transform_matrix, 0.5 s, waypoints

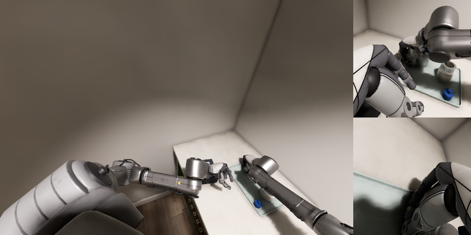R 756 -57 9, 6 -10 -99, 85 53 0, 0, tips 18 40 122, 19 63 124, 7 47 77, -11 43 69. L 509 9 147, 2 -68 -73, -100 -3 0, 13, tips 15 -30 134, 16 -71 135, 7 -47 81, -11 -43 71. Base. Camera 127 53 751, 65 48 -59, 59 -80 0
right matrix: -0.523 0.851 0.060 0.756 0.845 0.526 -0.098 -0.057 -0.114 -0.001 -0.993 0.009; gripper: 0.000; thumb: 0.018 0.040 0.122; index: 0.019 0.063 0.124; middle: 0.007 0.047 0.077; ring: -0.011 0.043 0.069
left matrix: 0.018 -1.000 0.022 0.509 -0.733 -0.028 -0.679 0.009 0.680 -0.004 -0.733 0.147; gripper: 0.013; thumb: 0.015 -0.030 0.134; index: 0.016 -0.071 0.135; middle: 0.007 -0.047 0.081; ring: -0.011 -0.043 0.071
base: 0.000 0.000 0.000

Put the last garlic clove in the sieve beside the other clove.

right matrix: -0.509 0.860 0.041 0.744 0.852 0.510 -0.114 -0.075 -0.119 -0.023 -0.993 0.088; thumb: 0.018 0.043 0.121; index: 0.020 0.059 0.122; middle: 0.007 0.047 0.076; ring: -0.011 0.044 0.068
left matrix: 0.017 -1.000 0.023 0.509 -0.733 -0.028 -0.680 0.009 0.680 -0.005 -0.733 0.147; index: 0.016 -0.072 0.135; middle: 0.007 -0.047 0.080
